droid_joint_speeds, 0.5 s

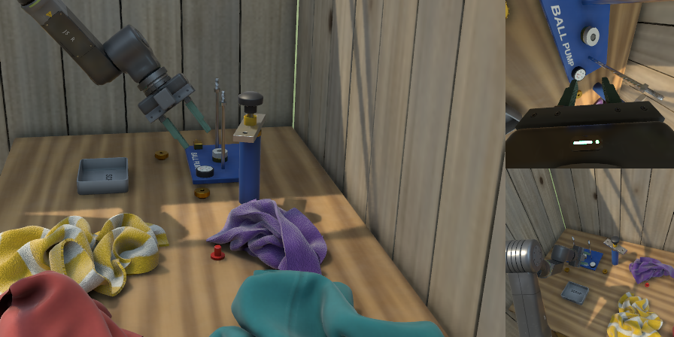R joints -22 44 97 -71 30 -2, 657 111 94, 57 -27 -77, 81 1 59, 46. Torso joints 411. Base. Camera 549 -1298 575, 15 92 -37, 99 -16 2

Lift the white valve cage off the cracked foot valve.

[-0.04, 0.05, -0.27, 0.85, -0.06, -2.17, 0.58, 0.000, 0.000, 0.000, 0.000]
